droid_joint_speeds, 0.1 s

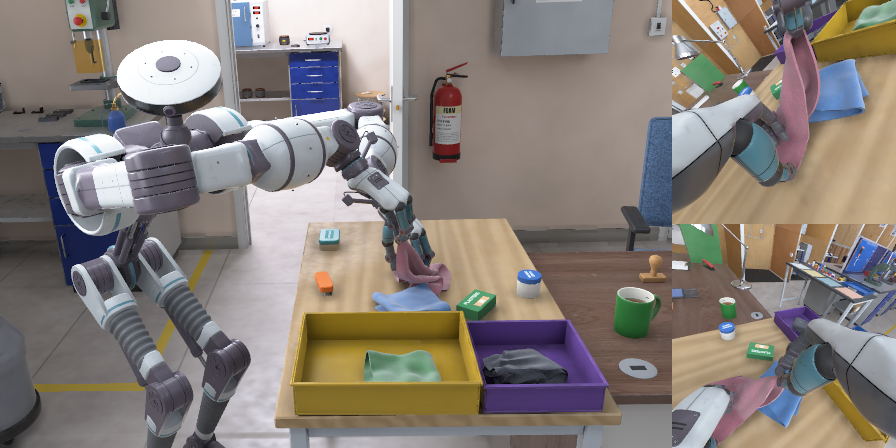R joints 143 15 -95 108 64 -80 114, 707 207 179, 6 30 -95, 98 -19 0, 0, tips 20 50 153, 31 64 154, 6 64 154. L joints 130 78 -100 133 50 -67 69, 641 319 31, 4 -1 -100, -100 -8 -4, 42, tips 21 -27 153, 30 -89 155, 6 -89 155. Torso joints 276. Base. Camera 1523 -931 757, -62 69 -37, 75 66 -3

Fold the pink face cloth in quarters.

[0.00, 0.00, 0.00, 0.00, 0.00, 0.00, 0.00, 1.00, 0.000, 0.000, 0.000, 0.000, 0.000, 0.000, 0.000, 0.000, 0.000, -0.03, 0.00, -0.01, -0.01, -0.04, 0.02, 0.02, 0.65, 0.000, 0.000, 0.000, 0.000, 0.000, 0.000, 0.000, 0.000, 0.000, 0.000, 0.000, 0.000, 0.00]
